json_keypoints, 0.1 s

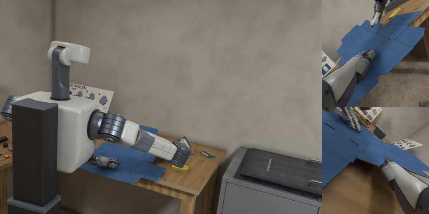R 599 -277 820, 10 25 -96, 13 96 26, 28, tips 55 104 75, 27 143 97, 4 150 106, -17 145 97, -39 120 88. L 357 -74 814, 21 -8 -97, -91 36 -23, 33, tips 55 -104 74, 26 -146 94, 5 -159 95, -18 -149 93, -40 -123 85. Base. Camera -1101 -705 1630, 94 24 -26, 27 -96 10
{"right": {"points": [587.0, -306.8, 935.8, 596.0, -300.3, 813.9, 602.4, -254.5, 826.3], "thumb": [55.4, 103.8, 74.8], "index": [26.9, 143.4, 96.9], "middle": [4.2, 150.0, 106.3], "ring": [-17.5, 145.1, 97.4], "little": [-39.3, 120.4, 88.5]}, "left": {"points": [331.0, -64.3, 931.3, 332.4, -64.9, 808.4, 380.7, -84.0, 820.6], "thumb": [55.2, -103.9, 74.0], "index": [26.3, -145.8, 93.8], "middle": [5.3, -158.8, 94.8], "ring": [-17.6, -148.6, 93.0], "little": [-39.9, -123.1, 85.0]}, "base": [0.0, 0.0, 0.000]}

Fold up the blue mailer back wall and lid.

{"right": {"points": [588.6, -307.0, 935.7, 597.6, -300.3, 813.8, 604.0, -254.4, 826.2], "thumb": [55.4, 103.8, 73.8], "index": [26.9, 143.8, 96.2], "middle": [4.2, 153.2, 102.1], "ring": [-17.8, 145.3, 97.4], "little": [-39.7, 122.6, 85.3]}, "left": {"points": [339.8, -65.9, 910.9, 336.9, -65.1, 789.2, 374.4, -80.0, 795.1], "index": [26.3, -143.8, 96.3], "middle": [4.3, -152.2, 102.6], "ring": [-17.5, -145.0, 97.0], "little": [-39.8, -122.6, 84.6]}}
